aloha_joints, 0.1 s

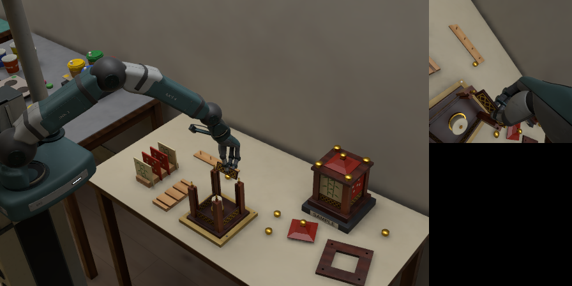R joints -61 55 78 26 -33, 370 554 194, 20 -32 -93, 3 95 -32, 2, tips 16 38 124, 24 55 125, 7 55 126. Torso joints 753. Base. Camera 1358 -516 1361, -57 58 -59, 75 66 -7
[-1.069, 0.959, 1.360, 0.454, -0.574, 0.02, 0.016, 0.038, 0.124, 0.024, 0.055, 0.125, 0.007, 0.055, 0.126, 0.753, 0.000, 0.000, 0.000]

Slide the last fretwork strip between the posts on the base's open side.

[-1.068, 0.962, 1.365, 0.442, -0.575, 0.00, 0.016, 0.042, 0.123, 0.024, 0.053, 0.125, 0.007, 0.052, 0.124, 0.753, 0.000, 0.000, 0.000]
